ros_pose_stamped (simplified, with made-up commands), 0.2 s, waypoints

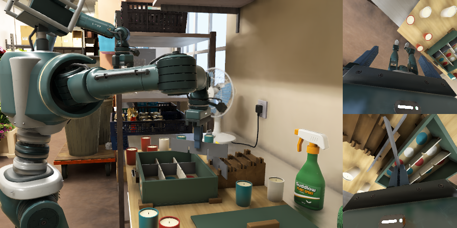R 416 -331 149, 0 0 -100, -90 -45 0, 3. L 395 138 332, 0 0 -100, 0 -100 0, 110. Base. Camera -236 -1016 407, 61 78 -16, 79 -62 1
right_pose: {position: {x: 0.4161, y: -0.3306, z: 0.1489}, orientation: {x: 0.850, y: -0.527, z: 0.002, w: 0.000}}
right_gripper: {position: 0.0031}
left_pose: {position: {x: 0.3950, y: 0.1375, z: 0.3324}, orientation: {x: 1.000, y: 0.000, z: 0.001, w: 0.000}}
left_gripper: {position: 0.1100}
base: {forward: 0.0000, left: 0.0000, turn_left: 0.000}

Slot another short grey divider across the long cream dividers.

right_pose: {position: {x: 0.3951, y: -0.3201, z: 0.1489}, orientation: {x: 0.891, y: -0.455, z: 0.000, w: 0.004}}
right_gripper: {position: 0.0001}
left_pose: {position: {x: 0.3950, y: 0.1376, z: 0.3322}, orientation: {x: 1.000, y: 0.000, z: 0.001, w: 0.000}}
